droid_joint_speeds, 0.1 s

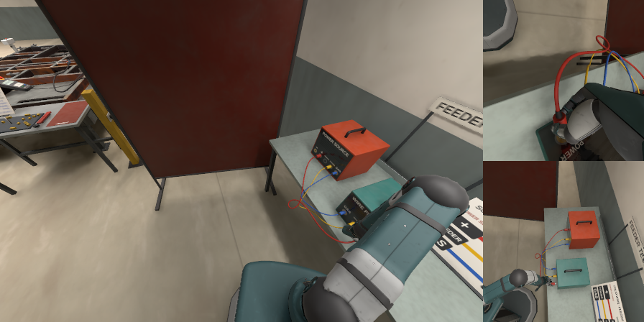R joints 41 59 114 -19 -99, 404 -347 864, -6 -74 -67, 64 49 -59, 9, tips 16 30 123, 16 64 125, 6 45 62. Torso joints 797. Base. Camera 18 188 1749, 67 13 -73, 19 -98 0

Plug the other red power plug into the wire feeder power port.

[0.01, 0.02, -0.11, 0.09, -0.01, 1.00, 0.000, 0.000, 0.000, 0.000, 0.000, 0.000, 0.000, 0.000, 0.000, 0.000, 0.000, 0.000, 0.00]
